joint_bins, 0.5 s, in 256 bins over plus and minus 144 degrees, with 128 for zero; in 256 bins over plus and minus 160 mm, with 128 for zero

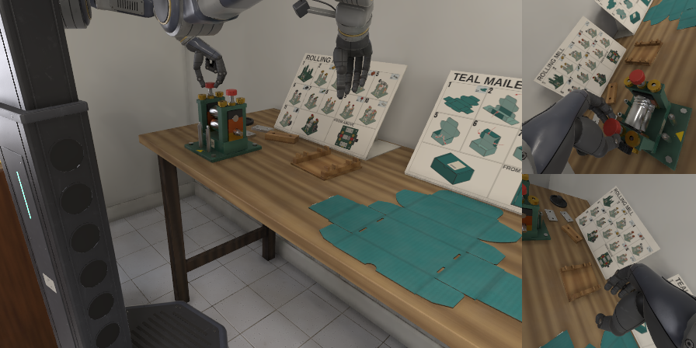R joints 106 100 -89 114 110 -51 -16, 375 -373 247, 0 0 -100, 94 35 0, 44, tips 15 17 124, 22 76 126, 4 76 126, -13 76 121, -27 78 109. L joints 53 97 -98 113 87 -44 13, 438 98 202, -1 0 -100, -64 77 0, 24, tips 16 -27 124, 23 -66 125, 6 -67 125, -10 -42 56, -22 -41 51. Torso joints 581. Base. Camera -405 -717 411, 74 54 -41, 59 -81 0

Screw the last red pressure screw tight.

128 128 128 128 128 128 128 116 128 128 128 128 128 128 128 128 128 128 128 128 128 128 128 121 117 136 110 151 105 72 25 128 128 128 128 128 128 128 128 128 128 128 128 128 128 128 129 128 128 128
